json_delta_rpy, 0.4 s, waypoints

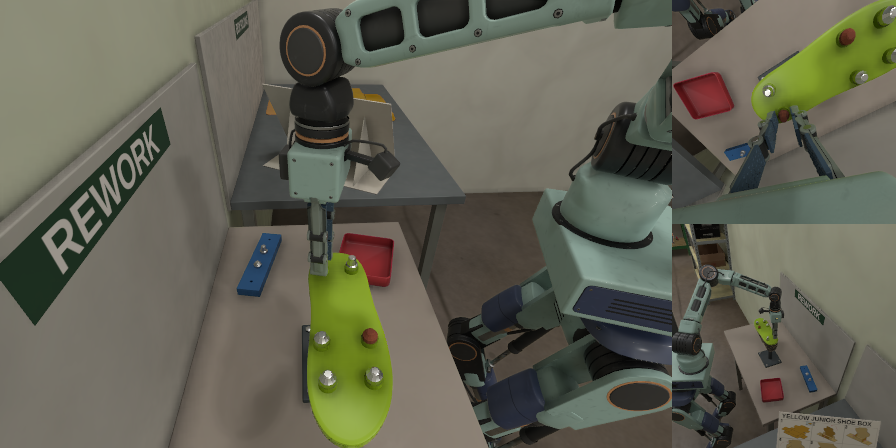R 467 232 235, 0 0 -100, -10 100 0, 25. Base. Camera 345 608 576, 21 -78 -58, -96 -28 2

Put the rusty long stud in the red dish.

{"arm": {"position": {"x": -0.3, "y": 0.4, "z": 0.9}, "rotation": {"roll": 0.1, "pitch": 0.0, "yaw": 0.2}, "grip": 0.09}, "base": {"forward": -0.4, "left": 0.0, "turn_left": 0.0}}
